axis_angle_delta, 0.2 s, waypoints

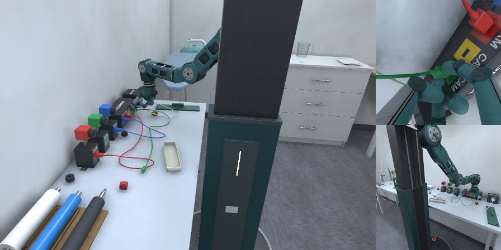R 303 496 50, 4 54 -84, 1 84 54, 24, tips 0 30 106, 13 8 151, -14 8 152. Base. Camera -932 120 596, 89 7 -45, 10 -99 4

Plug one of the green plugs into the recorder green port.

position: 0.0 0.9 -0.1; rotation: 0.95 -0.15 0.27 1.9; gripper: 0.9; thumb: 0.0 0.0 0.1; index: -1.8 -1.0 -1.1; middle: 1.8 -1.1 -1.2
base: 0.0 0.0 0.0
